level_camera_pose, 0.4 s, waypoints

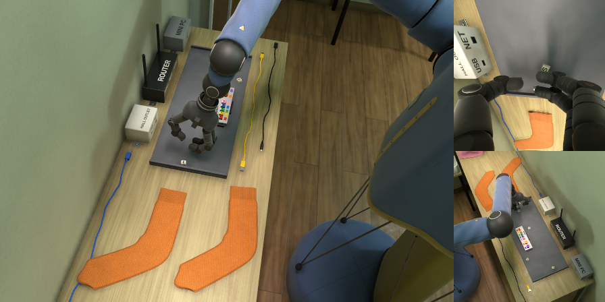R -42 1041 845, -29 96 0, 89 27 -37, 20, tips 0 -22 159, 15 20 160, -15 20 160. Camera 1098, 6 79 62, 100 -8 0
R490760461471596500589527463020t500500500i500500500m500500500

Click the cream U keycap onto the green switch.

R493759476457590500548523415020t500500501
